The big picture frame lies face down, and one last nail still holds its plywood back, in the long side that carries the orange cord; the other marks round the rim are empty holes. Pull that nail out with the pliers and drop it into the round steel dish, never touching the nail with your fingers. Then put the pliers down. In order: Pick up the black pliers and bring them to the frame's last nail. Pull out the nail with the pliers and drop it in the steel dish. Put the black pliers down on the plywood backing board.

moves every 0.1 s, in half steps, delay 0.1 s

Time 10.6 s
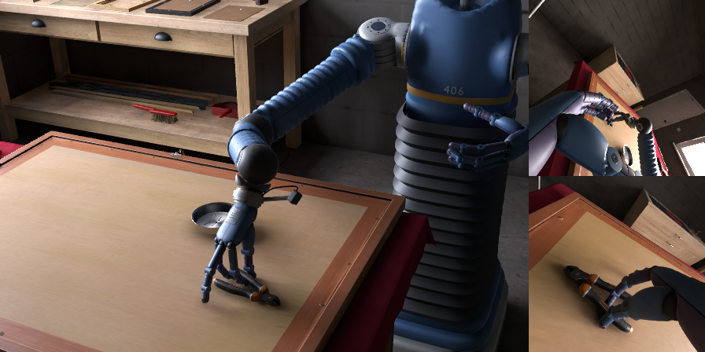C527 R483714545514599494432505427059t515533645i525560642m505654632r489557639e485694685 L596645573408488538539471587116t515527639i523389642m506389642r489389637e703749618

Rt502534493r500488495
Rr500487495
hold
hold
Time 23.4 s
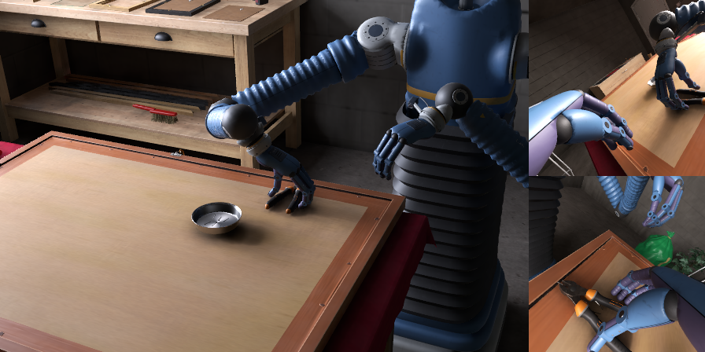C527 R506714629507599514590500456078t515495642i523588643m506588642r489589638e463703741 L562691612457589489570541559000t515465644i523455642m506455642r490454637e698723597

L477568534479504487500
L486544523485502492500
L495520511
Le502496499
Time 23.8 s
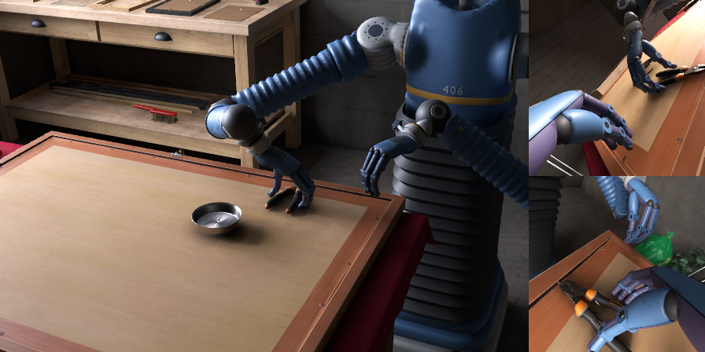C527 R506714629507599514590500456078t515495642i523588643m506588642r489589638e463703741 L557705617465591476575542551000t515465644i523455642m506455642r490454637e694727600

hold
hold
L502496500
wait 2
L500496500
hold
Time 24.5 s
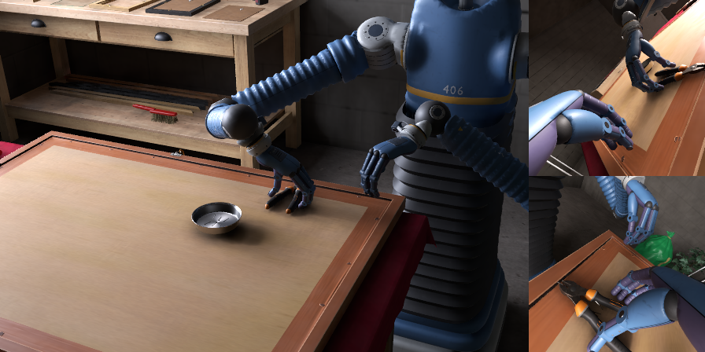C527 R506714629507599514590500456078t515495642i523588643m506588642r489589638e463703741 L557705617465591476575542551000t515465644i523455642m506455642r490454637e694726600

hold
hold
Rt500501500m500500501r500499500 L504504499
Rt500504501i500496500m500496501r500496500 L504514499
Rt500505501i500495500m500495500r500495500 L504520499498502500500
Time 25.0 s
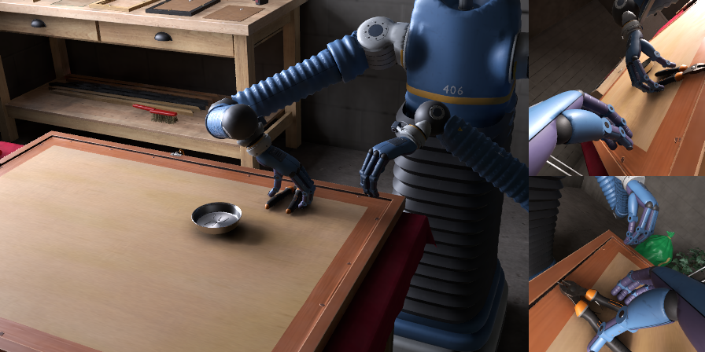C527 R506714629507599514590500456078t515496642i523588643m506588642r489589638e463703741 L557706617465591477575542551000t515465644i523455642m506455642r490454637e694726600

Rt500505501m500495500r500495500 L504520501
Rt500505501i500495500m500495500r500495500 L501520502500500500500
Rt500499500i500495500m500495500r500495500 L501518502
Rt500499500i500495500m500495500r500495500 L502514500
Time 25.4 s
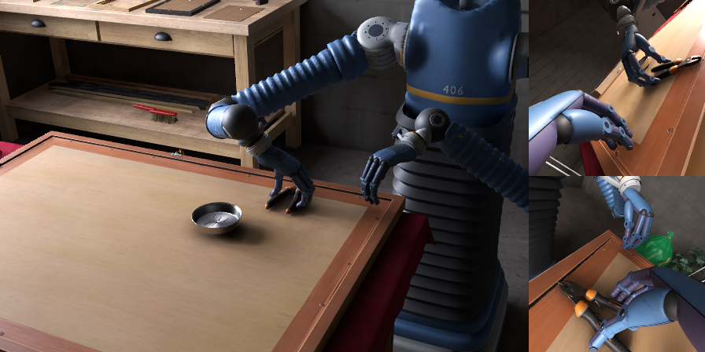C527 R506714629507599514590500456068t515500643i523583643m506584642r489583638e463703741 L557711617465591476576542550000t515465644i523455642m506455642r490454637e697729601

Ri500495500m500495500r500499500 L502510500
Ri500494500m500495500 L502510500
Ri500494500m500495500r500501500 L504510501
Ri500494500m500501500 L502512500t501484498i498509496m500504498
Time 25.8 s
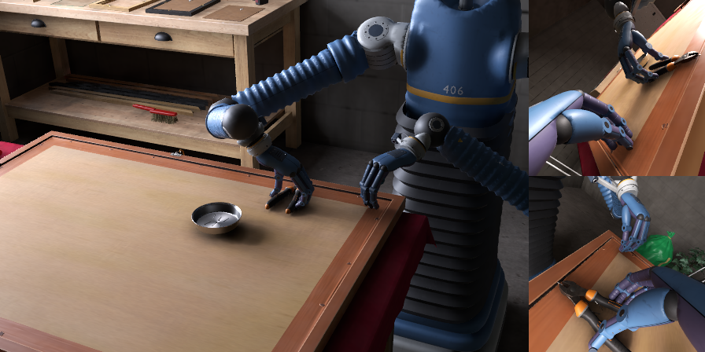C527 R506713629507599514590500456063t515499643i523576643m506579642r489581638e463703741 L557713617465590476575543550000t515465644i523455642m506455642r490454637e698730603

Ri500499500m500499500r500499500 L500514500t502472495i496515493m500508496
Rt500513503i500493498m500496499r500498499 L500516498t503464492i495519490m500510495
Rt501527504i499486496m500491498r500496499 L500516498t502482497i497510495m500506497
Rt501537503i498481494m500489497r500495499 Lt501495499i500504498m499503499
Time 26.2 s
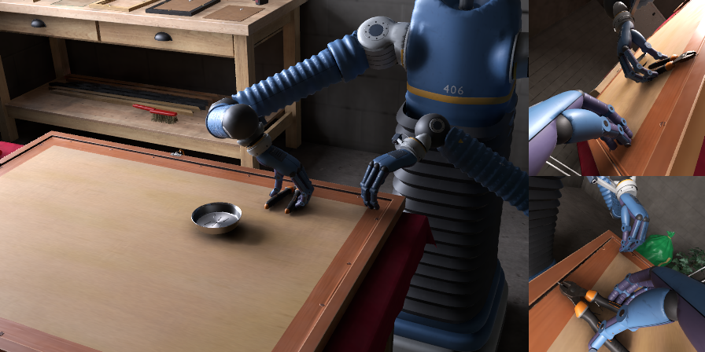C527 R506714629507599514590501456061t515500643i523573643m506578642r489580638e463703741 L558714617465590476575543550000t514460643i523455642m506454642r490454637e698731603

Lt500498500i501503499m499502500
Rt501535502i498480494m500488497r500495500 Lt500506500i501500500m499500500
hold
L499514498m500501500
Rr501495499 Lm500501500
